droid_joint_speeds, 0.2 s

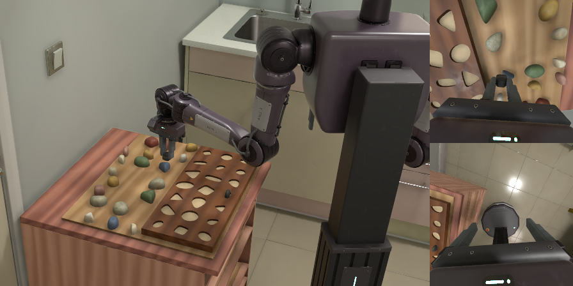R joints -1 1 -31 115 0 -114 31, 373 -44 983, 0 0 -100, 0 -100 0, 110. L joints 2 1 44 96 -6 -97 -78, 360 491 887, 0 0 -100, 64 77 0, 23. Torso joints 867. Base. Camera -1308 551 1915, 85 -11 -51, -10 -99 5

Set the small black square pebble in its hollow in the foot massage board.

[0.00, 0.00, 0.00, 0.00, 0.00, -0.01, 0.00, 0.00, -0.13, 0.06, -0.90, 0.09, 1.09, -0.02, 1.05, 0.83, -0.003, 0.000, 0.000, 0.00]
